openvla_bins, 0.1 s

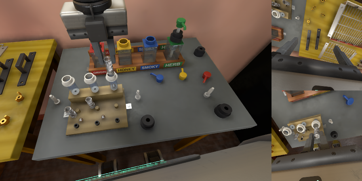R -73 -82 318, 0 56 83, 99 -12 8, 18. L -439 -125 209, 0 56 83, -98 16 -11, 110. Base. Head -11 56. Camera 1210, 0 -56 -83

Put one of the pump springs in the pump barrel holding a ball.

128 128 131 128 128 128 29 128 128 128 128 128 128 255 128 128 128 128 128
